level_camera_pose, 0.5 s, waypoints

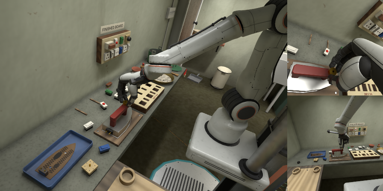R 2 504 669, 0 100 0, -66 0 76, 18, tips 22 46 176, 34 87 178, 8 84 177, -15 61 80, -31 59 72. Camera 642, 10 56 82, 99 -17 0
R500626417500600500434500576018t500500500i500500500m500500500r500500500l500500500

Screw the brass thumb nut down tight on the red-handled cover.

R500626418500600500429500571018t500499500i500501500m500501500l501500500
